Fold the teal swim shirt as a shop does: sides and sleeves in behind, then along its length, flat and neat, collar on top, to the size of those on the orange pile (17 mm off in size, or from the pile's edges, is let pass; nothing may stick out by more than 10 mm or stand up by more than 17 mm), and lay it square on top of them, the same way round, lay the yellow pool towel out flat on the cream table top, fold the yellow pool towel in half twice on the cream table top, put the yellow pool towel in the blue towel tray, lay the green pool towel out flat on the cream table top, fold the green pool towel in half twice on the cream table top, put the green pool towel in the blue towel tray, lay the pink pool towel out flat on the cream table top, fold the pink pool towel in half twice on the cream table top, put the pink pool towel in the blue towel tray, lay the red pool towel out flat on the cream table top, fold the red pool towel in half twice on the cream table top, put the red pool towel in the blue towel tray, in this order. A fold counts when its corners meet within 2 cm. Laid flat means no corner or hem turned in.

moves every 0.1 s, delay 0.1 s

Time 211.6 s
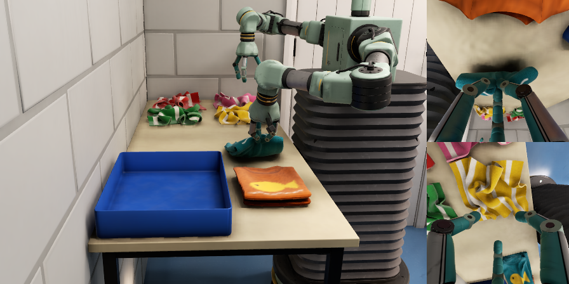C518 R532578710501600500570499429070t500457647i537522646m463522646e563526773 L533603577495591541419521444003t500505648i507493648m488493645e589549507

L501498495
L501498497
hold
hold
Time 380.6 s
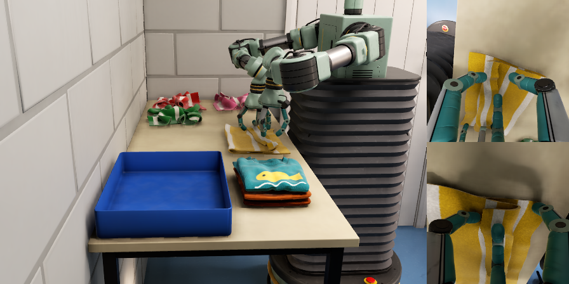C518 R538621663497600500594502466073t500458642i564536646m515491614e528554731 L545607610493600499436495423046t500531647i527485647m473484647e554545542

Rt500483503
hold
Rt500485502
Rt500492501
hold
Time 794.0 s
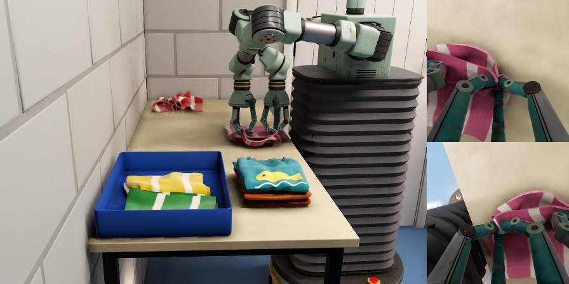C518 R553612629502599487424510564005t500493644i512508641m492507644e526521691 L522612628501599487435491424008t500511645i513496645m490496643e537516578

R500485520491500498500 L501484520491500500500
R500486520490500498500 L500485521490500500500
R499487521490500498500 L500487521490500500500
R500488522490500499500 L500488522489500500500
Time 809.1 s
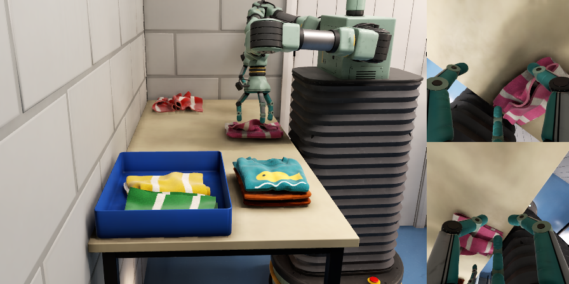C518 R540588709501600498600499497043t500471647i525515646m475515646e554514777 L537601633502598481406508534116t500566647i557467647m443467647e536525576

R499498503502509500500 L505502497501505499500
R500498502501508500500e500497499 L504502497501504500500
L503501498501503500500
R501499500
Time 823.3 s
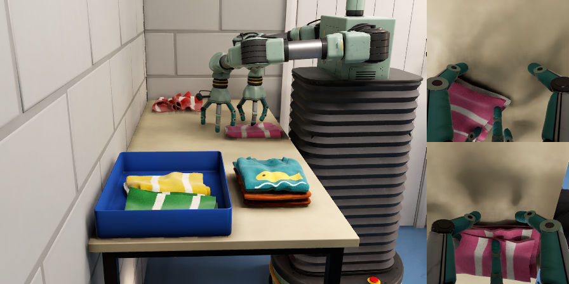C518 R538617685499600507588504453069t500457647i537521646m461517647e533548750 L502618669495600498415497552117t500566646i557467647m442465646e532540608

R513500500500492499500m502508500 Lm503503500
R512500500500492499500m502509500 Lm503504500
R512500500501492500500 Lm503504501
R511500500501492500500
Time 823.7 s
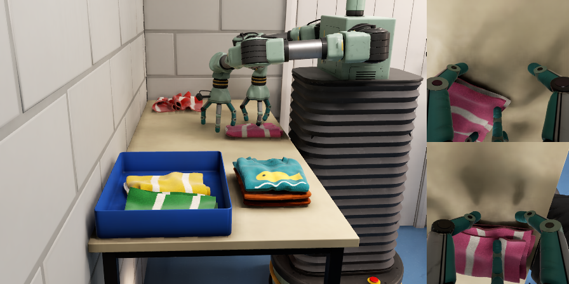C518 R542617685499600506592503460069t500457647i537521646m463520646e533548750 L502618669495600498415497552117t500566646i557467647m442465646e532540608

R510499500501492500500 Lm503504501
R510499500500492500500
R510499500500492500500m499501501 Lm504505501
R510499500500493500500m499500501
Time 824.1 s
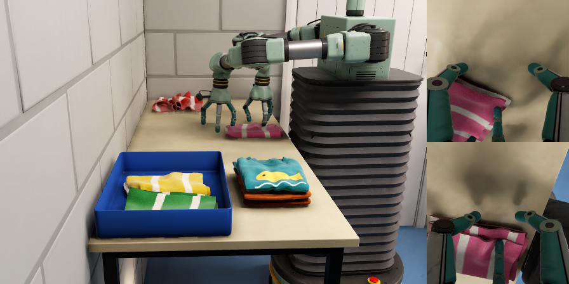C518 R545617686498600507595504468070t500457647i537521646m464525646e532548749 L502618669495600497415497552117t500566646i557467647m442466646e532540608

R510499499500493500500
R510499499500493500500m499500500 L500501499
R510499499500493500500m499500500 Lm504505502
R510499500501494500500
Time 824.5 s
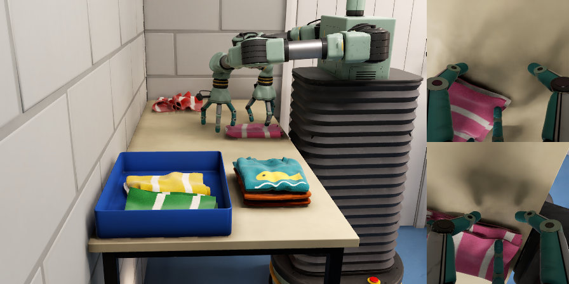C518 R548617686498600506597504476070t500457647i537521646m463523647e532548749 L502618669495600497415497552117t500566646i557467647m442466646e532540608

R509499500501494500500
R509499500500494500500m500501500 Lm505506501
R508499499500494500500
R508499499500495500500 Lm505506501
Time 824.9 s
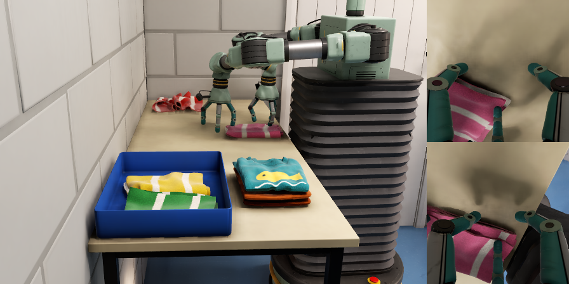C518 R551617686497600506598504482070t500457647i537521646m462522647e532548748 L502618669495600498415497552117t500566646i557467647m442466647e532540609

R507500499500495500500
R507500499500496500500
R506500500500496500500
R506499500
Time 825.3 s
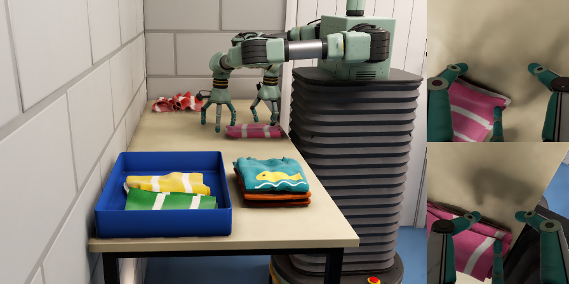C518 R553617686497600506599504488070t500457647i537521646m463521647e531548747 L502618669495600498415497552117t500566646i557467647m443467647e532540609

R504499500501498500500
R503499499
hold
hold
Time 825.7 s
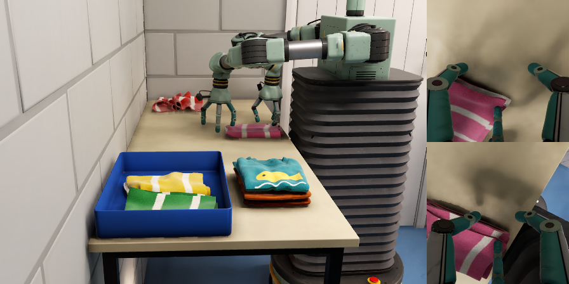C518 R554617686497600506599504490070t500457647i537521646m463521647e531548746 L502618669495600498415497552117t500566646i557467647m443467647e532540609

Lt500499500
R501497499 L500497499t500491500i493504499m509506500
R501495499 L500492499t500488500i491505499m511507500
R501493499 L500486499i491506499
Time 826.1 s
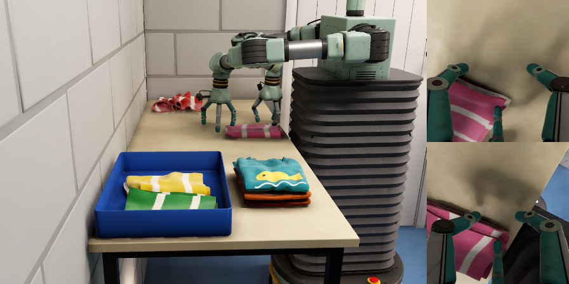C518 R554617686497600506599504490070t500457647i537521646m463521647e531548746 L502618669495600498415497552110t500562646i554469647m444468646e532540609

R501491499 L500482498t500494500i495503500m505503500
R501489499 L502479498t500500501i499501500
R500488499 L503479498500499500500t500498501i487507500m512507500
R500488499m500499500 L505479496500498500500t500503500i498501500m503501500
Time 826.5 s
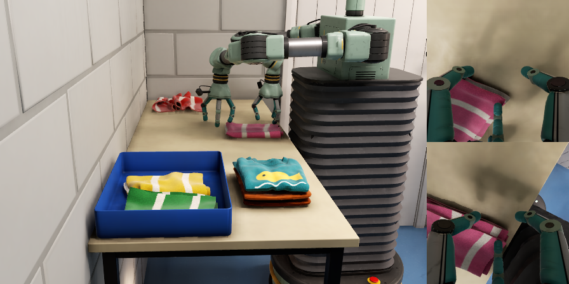C518 R554615686497600506599504491070t500457647i537521646m463522647e531546746 L501613669494600497415496552095t500555647i548473646m451472646e532537608

R499488500 L507479493500496500500t500498499
R499488500 L510479490501494499500m497498500
R498488500499500500500 L513480487501492499500t500498500
R496488500 L516481484501490499500
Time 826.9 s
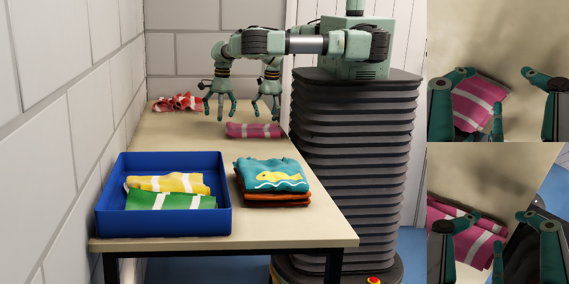C518 R553611686497600506599504491070t500457647i537521646m463522647e530544746 L504607667494600497412496548089t500553646i545474646m455474646e532533605

R495489500498499499500 L518484481501488499500
R493490500497499499500 L520486480501487498500
R492491501497500498500 L520488479501486498500
R491492501497500499500 L521491479501486498500
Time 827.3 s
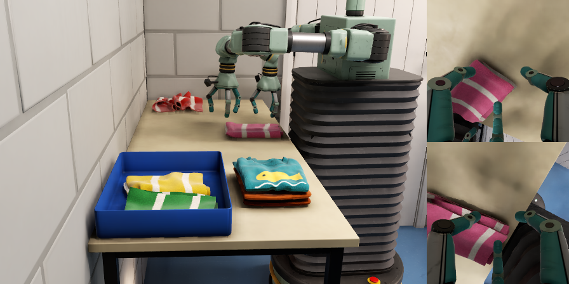C518 R551608686498600504600502491070t500457647i537521646m463522647e531542749 L509602662496600498407497536089t500553647i545474646m455474647e532530598

R492493501497500499500 L520493479501486498500
R493494501498499499500 L519495482501488498500
R495495500498500499500 L516497484501490498500
R496496500 L511498489501493499500
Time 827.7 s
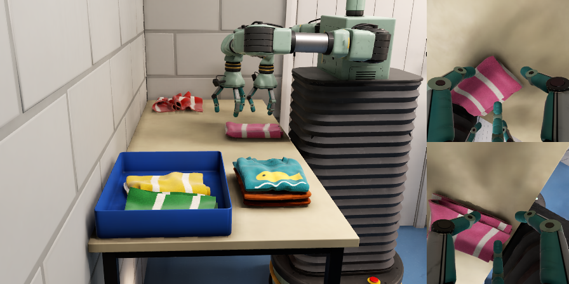C518 R549606687499600501600501491070t500457647i537521646m463522647e533540753 L515600656498600499402498522089t500553647i545474646m455474647e533529590

hold
R500498500
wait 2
R503499498499501500500t500504500i497498500m504498500
R504500497498503500500t500512500i490494500m511494500
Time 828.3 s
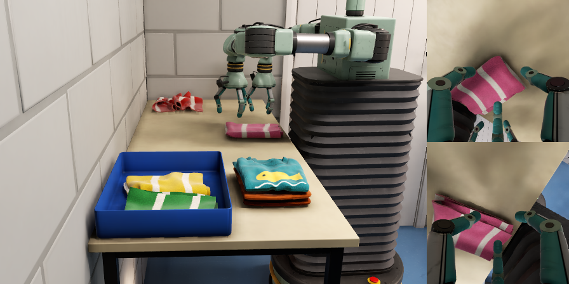C518 R548606687500600500600500491070t500457647i537521646m463522647e534540755 L517600654499600499402499517089t500553647i545474646m455474647e533529587

R506501496497505499500t500512500i490494500
R507502495496507499500t500513500i490494500m511494500
R508503494496508499500t500513500i490494500m511494500
R509504493495509499500t500508500i490494500m510494500
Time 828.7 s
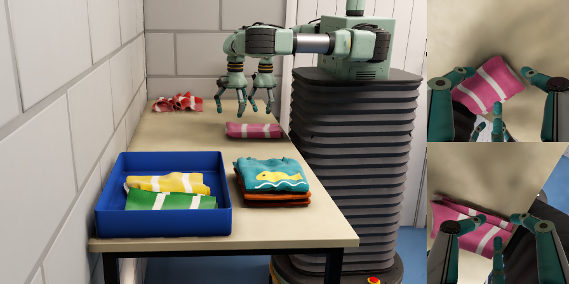C518 R549606686500600497599499487047t500470647i528516646m473516647e535542755 L517600654499600499402499517089t500553647i545474646m455474647e533529587

R509505493495510499500t500506500i496498500m505497500
R510507492495511499500t500503500i495498500m504497500e503512502
R509507492496512499500t500505498i496498498m504497498e502512501
R509508492496512499500t500510496i489494495m512493494e503515500
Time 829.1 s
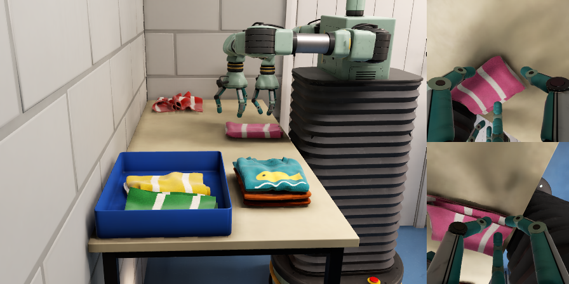C518 R551608684501600492597497476028t500479647i520512647m481511647e536546756 L517600654499600499402499517089t500553647i545474646m455474647e533529587

R509508491496511499500t500499500i499499500m501500500
R509509491496511499500t500497501
R508509492497510499500m494503503
R507509493498510499500t500498501
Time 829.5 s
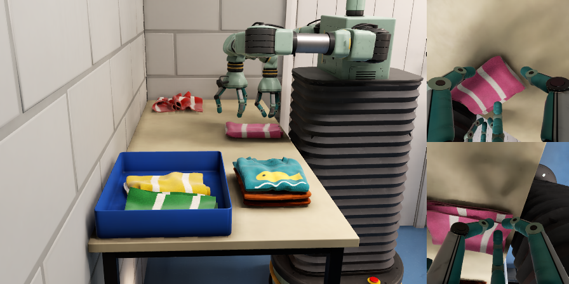C518 R554611681501599487593495464019t500482646i515509645m486508645e536551756 L517600654499600499402499517089t500553647i545474646m455474647e533529587

R505508494498508499500
R505506495499507499500
R503504496
hold
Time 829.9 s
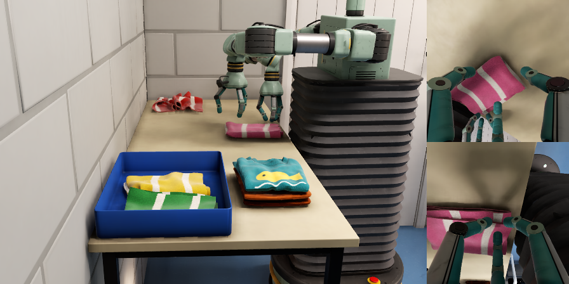C518 R555614679501599485589493456024t500480647i517510646m483510647e537555755 L517600654499600499402499517089t500553647i545474646m455474647e533529587

hold
hold
hold
Rm488507500
Rm481511504
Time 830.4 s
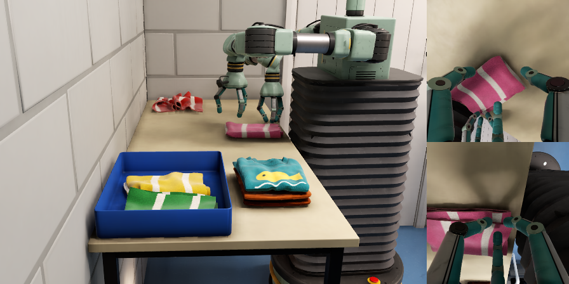C518 R556615678501599485588492454024t500480647i517510646m482510647e537556754 L517600654499600499402499517089t500553647i545474646m455474647e533529587

Rm479513504
Rm479513502
Rm478513500
Rm478513498
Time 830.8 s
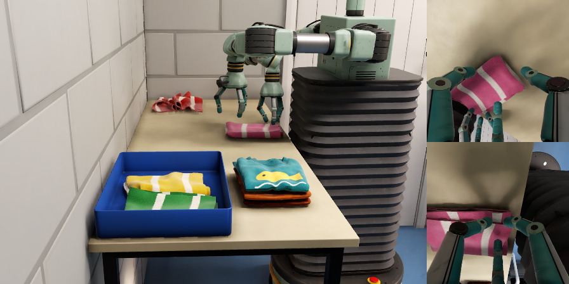C518 R556615678501599485588492454043t500480647i517510646m459524650e537556754 L517600654499600499402499517089t500553647i545474646m455474647e533529587

Rm483510498
Rm486508498
Rm490506498
Rm491505498
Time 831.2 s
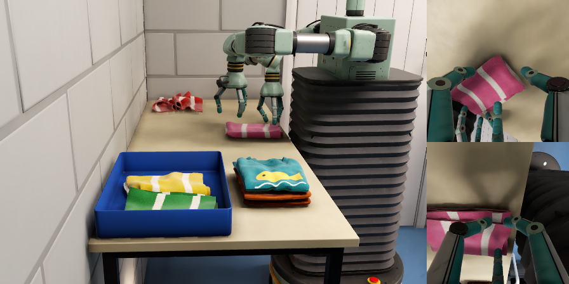C518 R556615678501599485588492454059t500480647i517510646m438536649e537556754 L517600654499600499402499517089t500553647i545474646m455474647e533529587

Rm493504498
hold
hold
R501501500
R501505501
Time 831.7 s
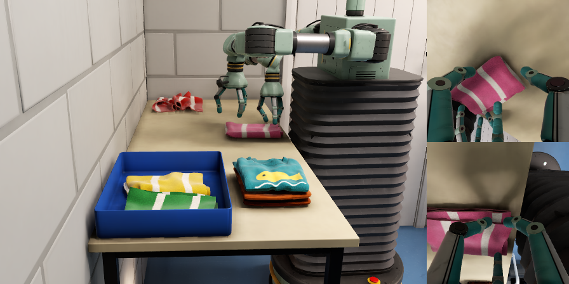C518 R556615679501599485588492454065t500480647i517510646m430541647e537556754 L517600654499600499402499517089t500553647i545474646m455474647e533529587

R501510502
R501512501
R501511501
R501510500
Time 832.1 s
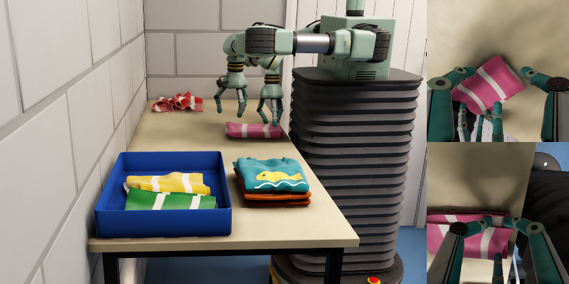C518 R556617679501599485588492454065t500480647i517510646m429541647e538558755 L517600654499600499402499517089t500553647i545474646m455474647e533529587

R501507500
R501505499
hold
hold
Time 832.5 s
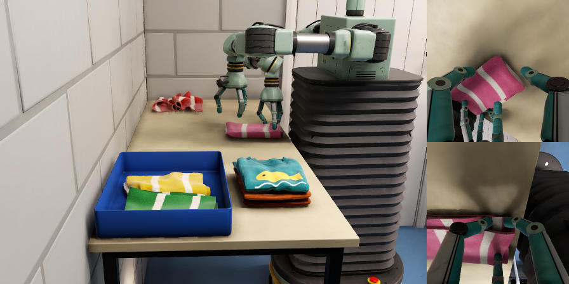C518 R556620679501599485588492454065t500480646i517510646m429541647e539560756 L517600654499600499402499517089t500553647i545474646m455474647e533529587

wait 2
Rm506496501
Rm521488506
Rm522487506
Rm522487504
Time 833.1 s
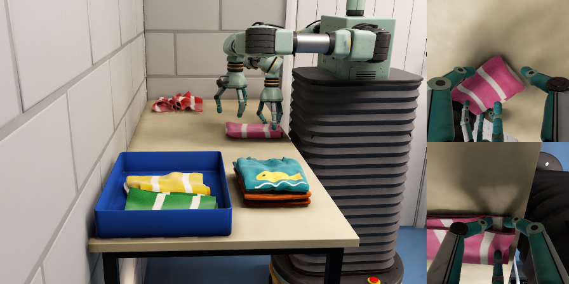C518 R556620679500599485588493454057t500481646i517510646m439535649e539560756 L517600654499600499402499517089t500553647i545474646m455474647e533529587

Rm522487501
R502501500m522487500
Rm520488499
Rm517490498
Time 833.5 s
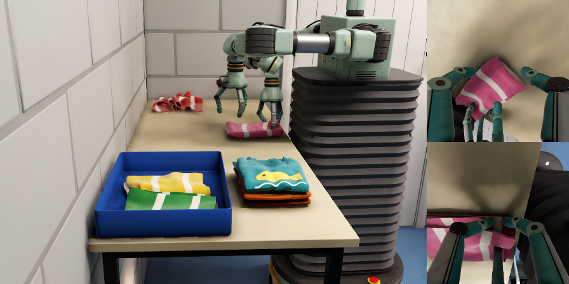C518 R556620679500599484589492454043t500481646i517510646m457525652e539560756 L517600654499600499402499517089t500553647i545474646m455474647e533529587

Rm514492497
Rm513493496
Rm512493496
Rm511494496
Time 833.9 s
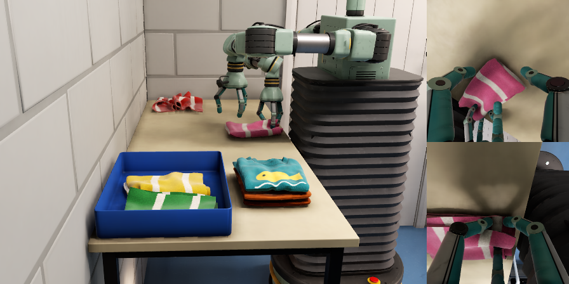C518 R556620679500599484589492454036t500480646i518509646m467519650e539560756 L517600654499600499402499517089t500553647i545474646m455474647e533529587

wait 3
Rm507496499
hold
hold
Rm485509499
Rm478512501
Rm478512500
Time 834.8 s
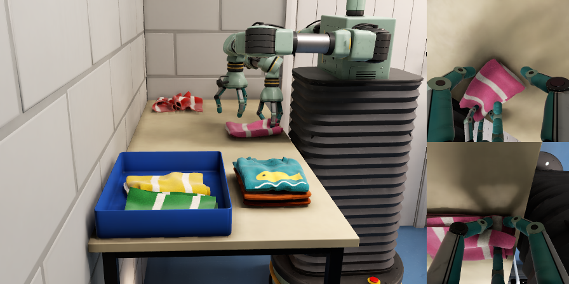C518 R556620679500599485588492454034t500480646i518509646m469518648e539560756 L517600654499600499402499517089t500553647i545474646m455474647e533529587

Rm479512498
hold
hold
hold
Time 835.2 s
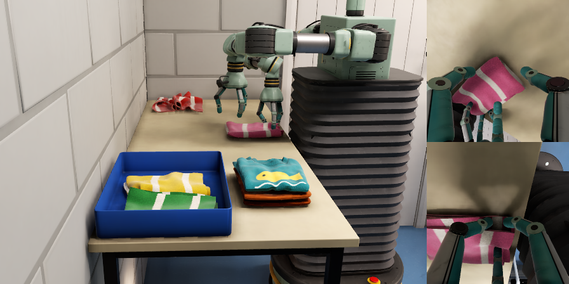C518 R556620679501599485588492454053t500481646i517510646m444532647e539560756 L517600654499600499402499517089t500553647i545474646m455474647e533529587

hold
hold
R501500499498500500500
R501500500496500500500
R501500500494500499500
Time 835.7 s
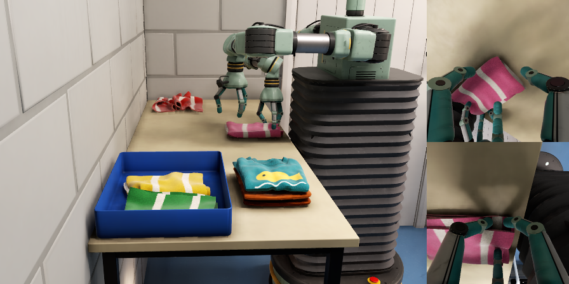C518 R556620679501599484588492454055t500481646i517510646m441534646e539560756 L517600654499600499402499517089t500553647i545474646m455474647e533529587

R501500501493500499500
R501500500492500499500
R502500500493500500500
R502501500494500500500
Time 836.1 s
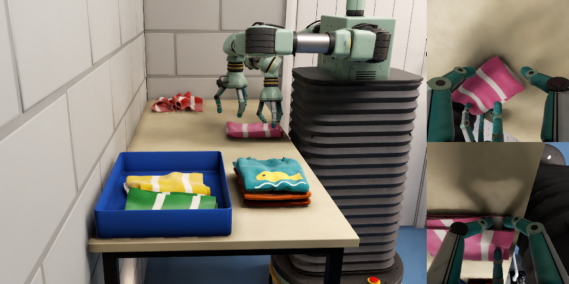C518 R556620679501597477588488455055t500481646i517510646m441534646e543561761 L517600654499600499402499517089t500553647i545474646m455474647e533529587

hold
R501500499
hold
hold
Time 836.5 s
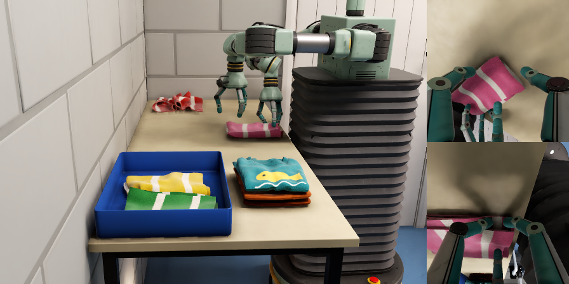C518 R556620680501596473588486455055t500481646i517510646m441534646e546562764 L517600654499600499402499517089t500553647i545474646m455474647e533529587

hold
Rm517490501
Rm522488501
Rm521488501
Rm518490499
hold
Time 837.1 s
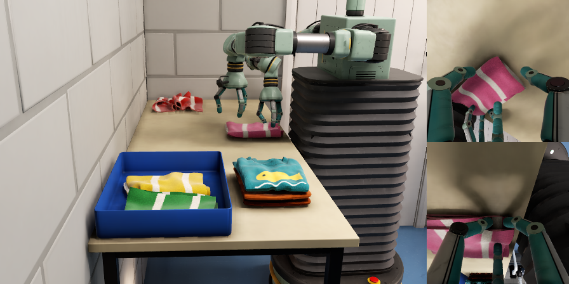C518 R556620680501596473588486455042t500481646i517510646m459524647e546562765 L517600654499600499402499517089t500553647i545474646m455474647e533529587

hold
hold
hold
hold
Rm481511500
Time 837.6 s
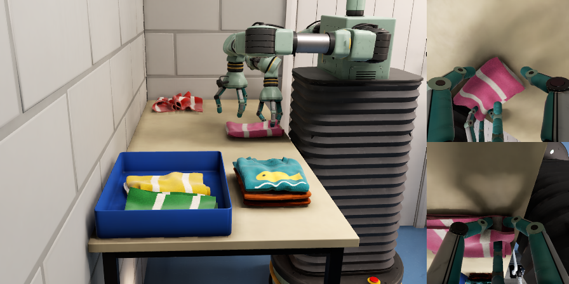C518 R556620679501596473588486455035t500481646i517510646m468519647e546562765 L517600654499600499402499517089t500553647i545474646m455474647e533529587

hold
Rm482510500
hold
hold
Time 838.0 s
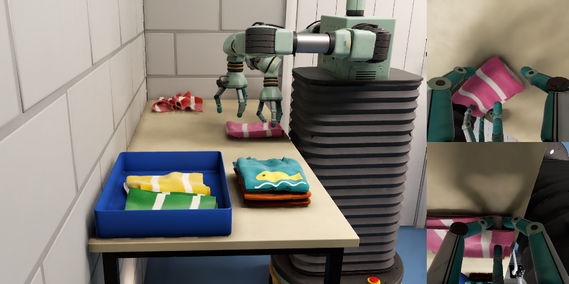C518 R556620680501596473588486455048t500481646i517510646m450529647e546562765 L517600654499600499402499517089t500553647i545474646m455474647e533529587

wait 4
R501498499501500500500 L503499496
R501496499502500500500 L505499493499501500500
R501493499504500499500 L507499489499502499500
R501490498505500499500 L509499486498503499500
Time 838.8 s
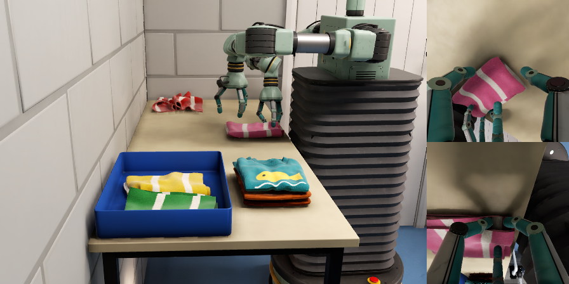C518 R556620680501596473588487455050t500481646i517510646m448530647e545562764 L517600653499600499402499518089t500553647i545474646m455474647e533529586

R500488498506500499500 L511499484498503499500
R500486498506499500500 L512499483498503499500
R500487499507499500500 L513499481498504499500
R499487500507498500500 L515499480497504499500
